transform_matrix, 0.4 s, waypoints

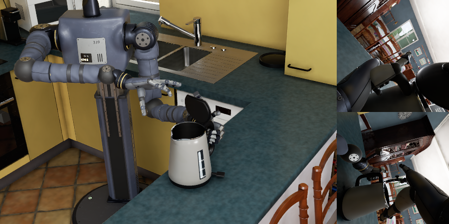R 465 327 241, 55 52 -65, -26 85 46, 96, tips 15 -12 123, 27 146 94, 4 153 102, -13 107 122, -28 104 102. L 535 521 146, 99 -11 10, -12 -99 8, 0, tips 95 -63 79, 20 -34 74, 7 -34 71, -9 -31 66, -10 -22 77. Camera 1983 594 1040, -87 -13 -48, -12 99 -6
right matrix: -0.792 -0.262 0.552 0.465 0.081 0.851 0.519 0.327 -0.606 0.456 -0.652 0.241; gripper: 0.096; thumb: 0.015 -0.012 0.123; index: 0.027 0.146 0.094; middle: 0.004 0.153 0.102; ring: -0.013 0.107 0.122; little: -0.028 0.104 0.102
left matrix: -0.090 -0.121 0.989 0.535 0.087 -0.990 -0.114 0.521 0.992 0.076 0.100 0.146; gripper: 0.000; thumb: 0.095 -0.063 0.079; index: 0.020 -0.034 0.074; middle: 0.007 -0.034 0.071; ring: -0.009 -0.031 0.066; little: -0.010 -0.022 0.077

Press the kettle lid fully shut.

right matrix: -0.792 -0.262 0.552 0.482 0.081 0.851 0.520 0.342 -0.606 0.456 -0.652 0.236; index: 0.027 0.144 0.096
left matrix: -0.089 -0.119 0.989 0.535 0.093 -0.990 -0.110 0.520 0.992 0.082 0.099 0.147; middle: 0.007 -0.034 0.068; ring: -0.009 -0.032 0.063; little: -0.009 -0.022 0.076
